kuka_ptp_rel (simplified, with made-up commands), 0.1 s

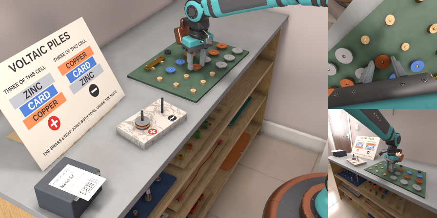R joints -7 8 106 0 65 15, 705 74 30, 0 0 -100, 14 99 0, 46. Camera -182 1039 775, 60 -54 -59, -67 -75 1

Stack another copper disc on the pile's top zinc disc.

PTP_REL {A1 0.00, A2 0.05, A3 -0.05, A4 -0.01, A5 0.02, A6 0.01}
GRIP(3.3)
